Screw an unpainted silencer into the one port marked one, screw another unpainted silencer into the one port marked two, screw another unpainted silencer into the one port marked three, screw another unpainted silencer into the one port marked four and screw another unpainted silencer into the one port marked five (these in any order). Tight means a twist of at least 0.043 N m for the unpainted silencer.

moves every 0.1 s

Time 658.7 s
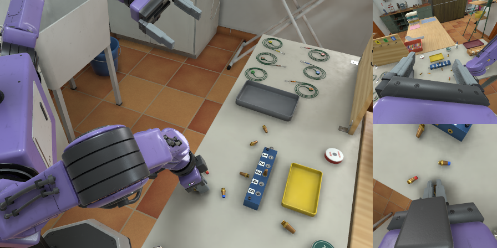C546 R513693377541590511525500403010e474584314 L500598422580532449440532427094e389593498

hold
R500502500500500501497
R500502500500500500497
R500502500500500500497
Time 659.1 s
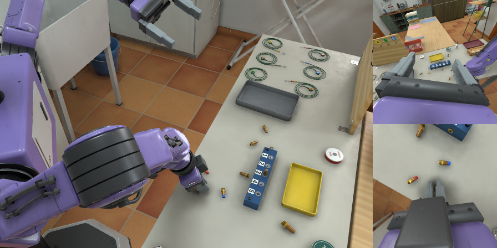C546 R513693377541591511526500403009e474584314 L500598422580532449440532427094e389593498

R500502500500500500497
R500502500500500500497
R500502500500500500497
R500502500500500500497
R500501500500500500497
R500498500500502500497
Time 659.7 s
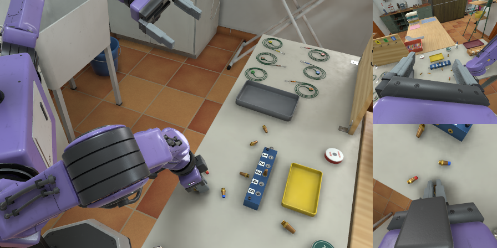C546 R513693377541590511526500403009e474584314 L500598422580532449440532427094e389593498

R500495500500505501497
R499493499500512500497
R499493498500520500497
R498494497500530500497e496495521
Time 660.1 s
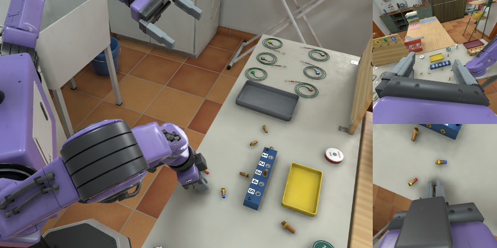C546 R513691377542591504510500400009e473583316 L500598422580532449440532427094e389593498

R498495497500537500497
R497497497500541500497
R497498496500543500497
R497499496500543500500
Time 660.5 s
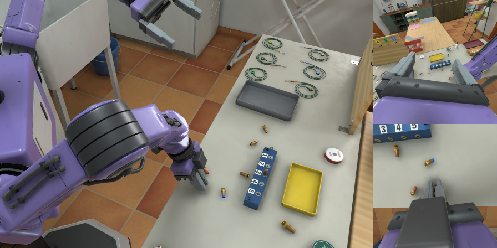C546 R512690375539591485463500407009e473583324 L500598422580532449440532427094e389593498

R497500496500543500497
R497502496500542500500
R497503496500541500500
R497505497500536500500
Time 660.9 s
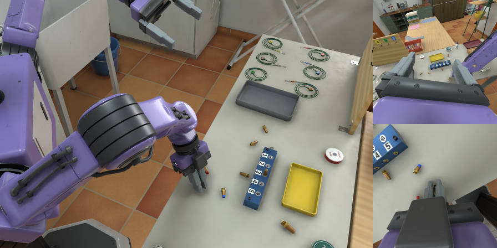C546 R511691374527591468423500436009e475586331 L500598422580532449440532427094e389593498

R498506497500529500500e504510514
R499507498500518500497
R500507499500509500497
R499505500500503500497
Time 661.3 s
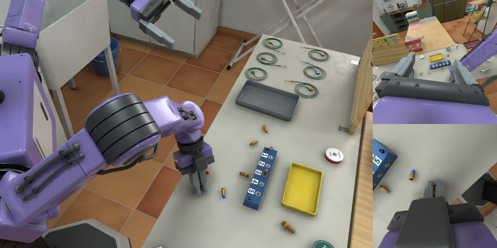C546 R511693374520591463411500454009e476589334 L500598422580532449440532427094e389593498

R500503500500501500511
R500501500
hold
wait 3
R499497501500499500506
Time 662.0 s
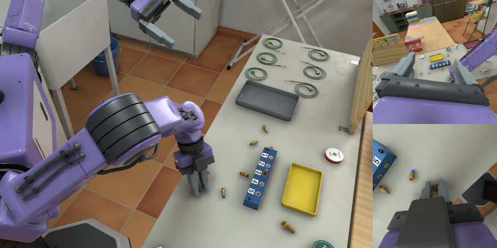C546 R511693374519591463411500454020e476589335 L500598422580532449440532427094e389593498

R498492503501499501500
R498487504506500503500
R498486503513500507500
R499488501523500512500
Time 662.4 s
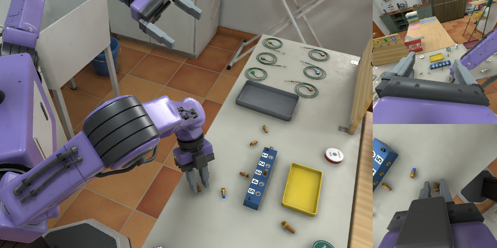C546 R510690375517593468411500454026e476588330 L500598423580532449440532427094e389593498

R500491499530500516500
R501493498535500518500
R502494497536500520500
R502495497537500520500
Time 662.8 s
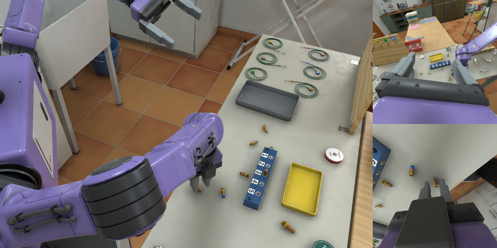C546 R510687375498600504411500454026e480594304 L500598422580532449440532427094e389594498

R502496498537500520500
R501498498537500520500
R502499497536500519500
R502500497533501517500
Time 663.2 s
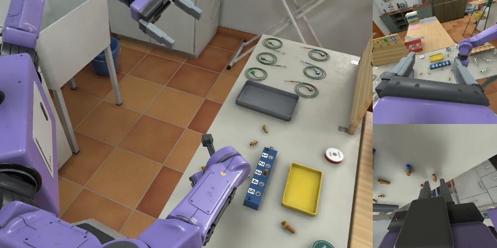C546 R510686374476586545412500453026e479611284 L500598422580532449440532427094e389594498

R502501498528501514500
R501502500520501510500
R500503501514500507500
hold
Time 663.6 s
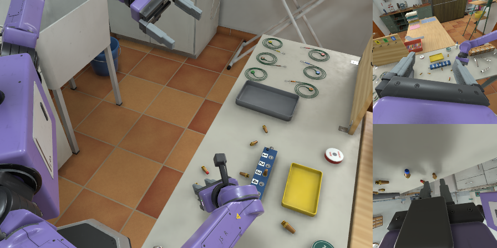C546 R511687374466567566411500454026e478622277 L500598422580532449440532427094e389593498

hold
R499500500501500501500
hold
R500500500
